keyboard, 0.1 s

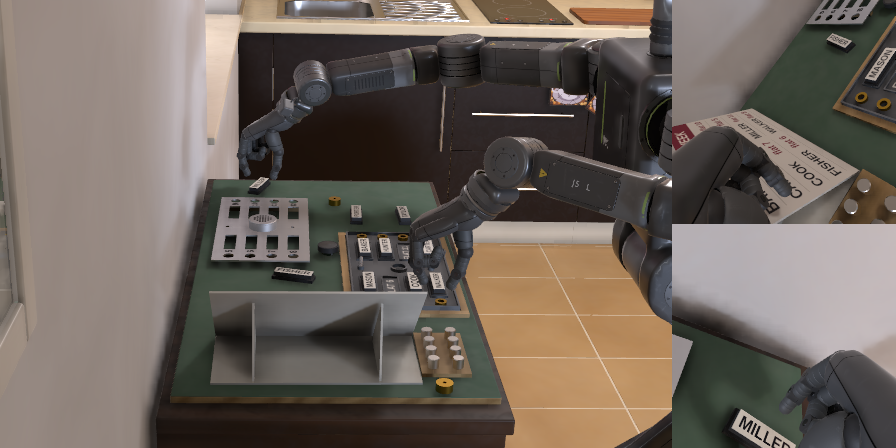R -138 753 2195, -1 100 0, -96 -1 30, 26, tips 15 18 125, 15 75 126, 7 44 74, -10 40 66, -21 39 59. L 163 659 1466, 0 100 0, 92 0 -39, 14, tips 15 -26 124, 15 -68 125, 7 -43 74, -10 -40 66, -21 -39 59. Base. Camera 804, 1 37 93, 100 -3 0

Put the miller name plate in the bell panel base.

R> f5 x7 thumb 0 1 0 index 0 -1 0
